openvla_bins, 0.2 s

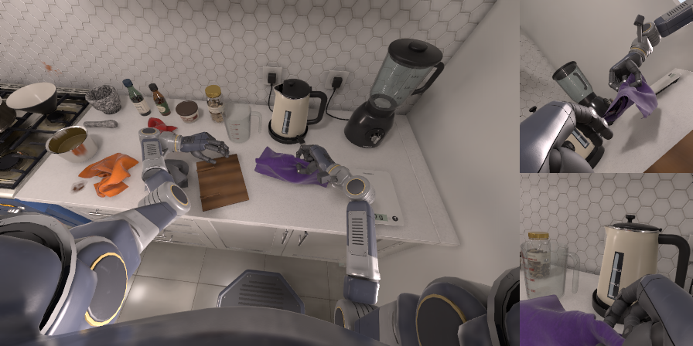R 129 -44 688, -60 11 80, 4 -99 16, 6, tips 19 27 108, 20 52 110, 6 45 63, -10 42 56, -22 42 51. L -151 -59 731, 67 40 63, -75 36 56, 60, tips 15 -9 124, 24 -84 125, 6 -84 125, -10 -40 66, -21 -39 59. Base. Head 6 57. Camera 1095, 0 -54 -84

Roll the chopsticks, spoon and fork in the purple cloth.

128 127 130 148 131 124 0 128 128 128 128 128 128 128 128 128 128 128 128 128 128 128 128 128 128 128 128 128 160 128 128 128 128 128 128 128 128 128 128 128 128 128 128 128 128 128 128 128 128
